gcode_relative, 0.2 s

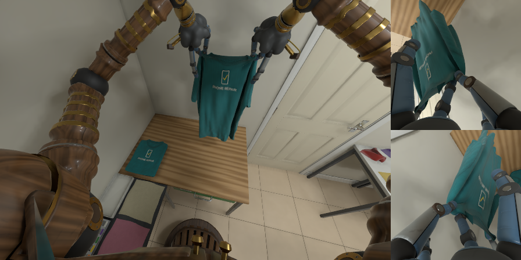R 811 -137 1627, 60 18 -78, -17 98 9, 0, tips 0 -10 181, 115 0 177, -1 8 183, -129 0 171. L 821 111 1627, 58 -23 -78, 24 97 -10, 0, tips 0 9 183, 115 0 177, -1 -10 184, -115 0 177. Base. Head 11 49. Camera 116 14 1866, 64 12 -76, 18 -98 0

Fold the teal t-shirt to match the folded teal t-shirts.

T1 G91 G1 X22.7 Y-2.0 Z1.4 A-0.1 B-2.1 C-0.5 S0.0
T2 G91 G1 X22.7 Y-2.1 Z1.1 A0.1 B-2.0 C0.4 S0.0
